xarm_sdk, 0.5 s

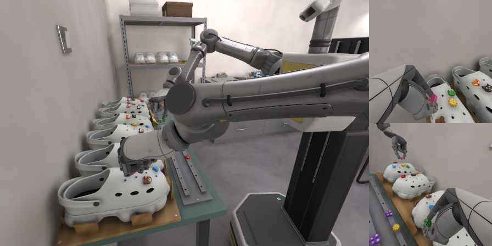R 676 -66 117, 5 24 -97, 74 65 19, 9, tips 16 32 134, 17 66 135, 7 49 68, -11 47 60. L 700 354 151, 30 -32 -90, -94 -25 -23, 6, tips 16 -35 134, 17 -67 136, 7 -48 68, -11 -46 61. Camera 586 733 430, -3 -92 -39, -100 3 -1
right.set_servo_cartesian([675.6, -65.6, 117.3, 168.7, -8.5, 133.0])
right.set_gripper_position(71)
right.move_thumb(15.6, 32.3, 133.8)
right.move_index(16.7, 65.9, 135.3)
right.move_middle(7.3, 48.6, 67.5)
right.move_ring(-10.9, 46.6, 60.1)
left.set_servo_cartesian([700.3, 354.3, 150.9, -165.9, -22.3, -80.4])
left.set_gripper_position(52)
left.move_thumb(16.0, -34.9, 133.9)
left.move_index(16.5, -66.6, 135.8)
left.move_middle(7.3, -48.4, 68.3)
left.move_ring(-10.8, -46.2, 60.7)

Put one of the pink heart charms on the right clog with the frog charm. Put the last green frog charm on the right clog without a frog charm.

right.set_servo_cartesian([692.3, -60.9, 127.5, 170.3, -16.2, 114.5])
right.set_gripper_position(0)
right.move_thumb(16.4, 42.7, 131.2)
right.move_index(18.8, 55.8, 132.3)
right.move_middle(7.3, 48.0, 68.0)
right.move_ring(-10.9, 46.4, 60.2)
left.set_servo_cartesian([717.1, 366.3, 143.5, -164.6, -23.7, -80.8])
left.set_gripper_position(0)
left.move_thumb(17.0, -39.8, 133.0)
left.move_index(17.5, -60.6, 133.7)
left.move_middle(7.3, -47.4, 70.8)
left.move_ring(-10.8, -45.1, 63.1)
